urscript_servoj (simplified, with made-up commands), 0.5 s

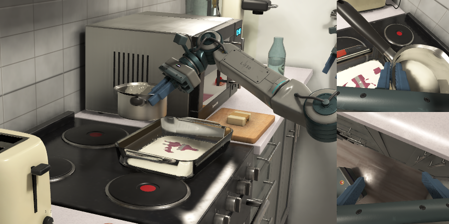R joints 40 10 77 33 -105 128, 720 -251 994, 20 38 -90, 86 -52 -3, 110. L joints 22 51 85 0 -88 -107, 570 763 1074, 18 78 -60, 98 -15 11, 9. Torso joints 828. Camera -503 1619 1451, 73 -62 -29, -64 -77 4
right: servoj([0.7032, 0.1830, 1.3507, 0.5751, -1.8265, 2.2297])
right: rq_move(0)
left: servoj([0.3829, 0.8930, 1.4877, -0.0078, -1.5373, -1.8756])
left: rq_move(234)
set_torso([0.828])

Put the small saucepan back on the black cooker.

right: servoj([0.7013, 0.1847, 1.3544, 0.5781, -1.8276, 2.2307])
left: servoj([0.7560, 0.7060, 0.9912, -0.1784, -1.1997, -2.1084])
left: rq_move(255)
